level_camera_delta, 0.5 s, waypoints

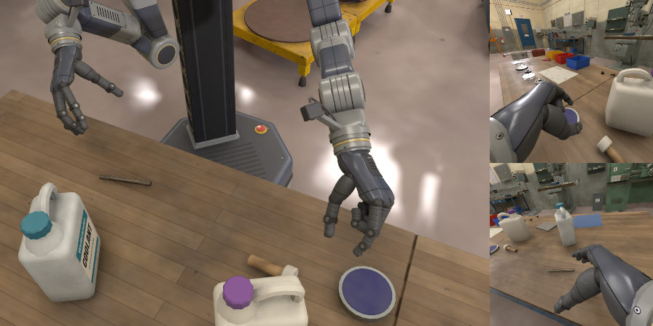R -299 587 673, 64 70 -32, -42 -3 -91, 96, tips 15 -12 123, 21 106 124, 4 106 125, -13 107 122, -28 104 102. L 153 589 364, -34 76 -55, -65 24 72, 25, tips 15 -19 125, 15 -75 126, 6 -44 74, -10 -41 65, -21 -40 59. Camera 705, 0 75 66, 100 1 0

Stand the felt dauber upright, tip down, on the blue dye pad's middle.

R500500500500500500500 L446510521515537444498t500499500i500501500m500500500r500501501l500501501
